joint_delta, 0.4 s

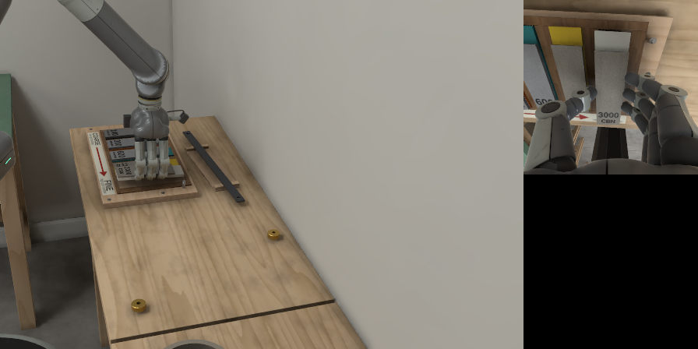R joints -53 29 -26 113 7 53 67, 464 263 63, -7 1 -100, 39 -92 -4, 44, tips 0 -36 175, 30 31 178, 0 31 178, -30 31 178. Torso joints 750. Base. Camera 871 -1307 911, -6 88 -47, 100 9 4

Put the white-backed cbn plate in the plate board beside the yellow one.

R504503503500505495496485t500528491i500485496m500486496r500486496
